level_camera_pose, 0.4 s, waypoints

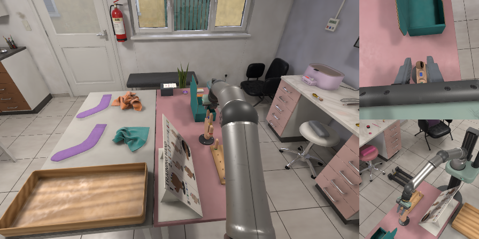R 171 562 836, -5 84 54, 100 1 9, 29. Camera 794, 0 62 79, 100 0 0
R543641459495584554600501509029

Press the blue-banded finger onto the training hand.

R545627450495583556600500509029
